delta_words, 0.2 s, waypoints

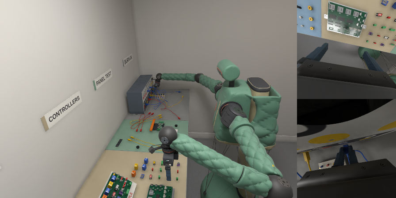R -16 912 2340, -41 91 9, 21 0 98, 15. L 40 731 747, 0 100 0, 20 0 98, 110. Base. Camera 987, -4 40 91, 100 10 0

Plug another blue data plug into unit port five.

R left 12 down 2 away 2 tipleft 2 close 15 L right 0 B500500500
